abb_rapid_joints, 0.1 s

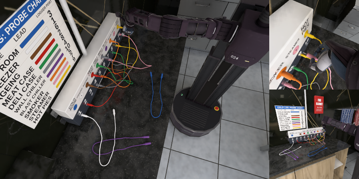R joints 116 37 95 85 -112 -49 65, 180 -691 157, 46 -32 -83, -89 -15 -44, 2, tips 15 28 90, 16 47 91, 5 38 53, -9 36 47, -18 35 43. Torso joints 737. Base. Camera 876 -231 903, -43 -25 -87, -45 89 -3
MoveAbsJ [116.0,37.1,95.3,85.2,-112.5,-49.2,64.8], vmax, fine, tool0;
g_MoveTo 1.9;
Set_thumb [15.1,28.0,90.3];
Set_index [16.0,47.2,91.2];
Set_middle [5.2,37.8,52.9];
Set_ring [-8.9,36.5,46.6];
Set_little [-18.3,35.0,42.6];
Set_torso [736.9];
Set_base [0.0,0.0,0.0];

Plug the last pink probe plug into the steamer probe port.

MoveAbsJ [114.8,38.9,95.0,81.0,-114.0,-51.8,67.4], vmax, fine, tool0;
g_MoveTo 0.0;
Set_thumb [16.0,33.6,88.0];
Set_index [16.8,41.1,87.3];
Set_ring [-9.1,36.7,46.2];
Set_little [-17.8,34.2,43.3];
Set_base [0.2,0.0,0.0];
